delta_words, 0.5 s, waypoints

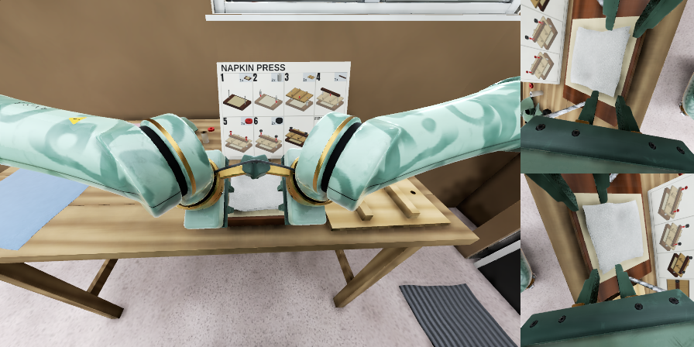R 49 275 237, -15 85 51, -3 -52 85, 29. L -66 274 231, 12 85 52, 3 52 -85, 31. Base. Head -3 41. Camera 361, 0 66 75, 100 0 0

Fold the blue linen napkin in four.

R right 13 up 44 near 3 tipnear 17 ccw 4 tipright 2 open 7 L left 14 up 43 near 6 tipnear 17 cw 2 open 3 B500500500
